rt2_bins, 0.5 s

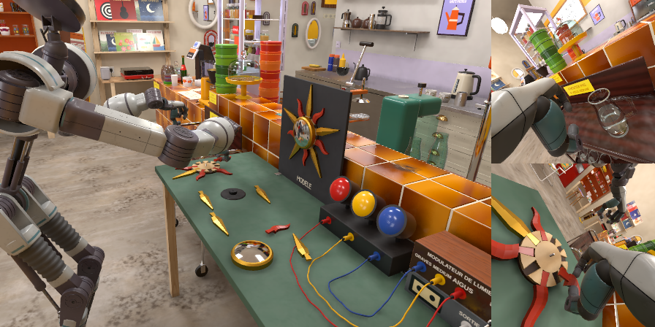R 682 391 43, 30 28 -91, -57 82 7, 10, tips 24 36 133, 27 77 135, 9 56 80. L 475 715 147, 23 29 -93, -52 -78 -36, 18, tips 24 -31 133, 25 -85 135, 9 -54 93. Base. Camera 572 -1304 707, 12 92 -38, 99 -12 2

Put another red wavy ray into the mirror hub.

0 123 161 111 129 127 138 255 128 129 128 128 127 128 128 128 128 128 128 128 128 128 128 217 128 128 128 128 128 128 128 128 128 128 128 128
